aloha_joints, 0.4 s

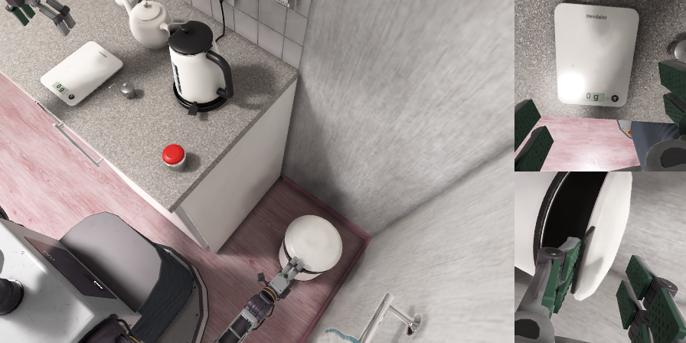R joints -22 17 8 96 14 -7 95, 536 -438 433, 93 -10 -37, 36 -3 93, 50. L joints 151 50 -127 70 -61 115 -146, 531 454 1122, 0 0 -100, 34 -94 0, 112. Torso joints 92. Camera 304 -419 1765, 32 24 -92, 61 -79 1
[2.639, 0.873, -2.221, 1.214, -1.061, 2.006, -2.556, 1.00, -0.386, 0.305, 0.134, 1.676, 0.251, -0.128, 1.659, 0.45, 0.092]

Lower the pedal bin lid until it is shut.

[2.640, 0.873, -2.221, 1.215, -1.061, 2.006, -2.556, 1.00, -0.355, 0.295, 0.093, 1.510, 0.257, 0.074, 1.642, 0.45, 0.092]
